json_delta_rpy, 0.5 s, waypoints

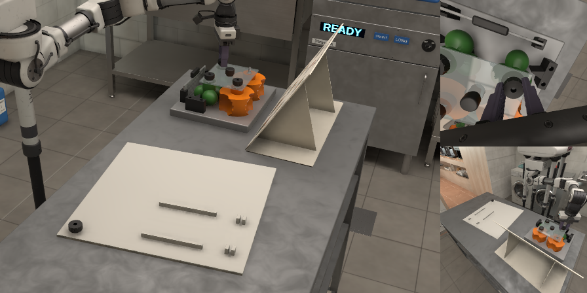R 623 493 1004, 0 0 -100, -52 85 0, 27. Base. Camera 1216 -1181 1760, -28 81 -52, 93 36 5

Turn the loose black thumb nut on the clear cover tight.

{"arm": {"position": {"x": 0.8, "y": 0.0, "z": 0.0}, "rotation": {"roll": 0.1, "pitch": -0.5, "yaw": 5.7}, "grip": 0.34}, "base": {"forward": 0.1, "left": 0.0, "turn_left": 0.0}}
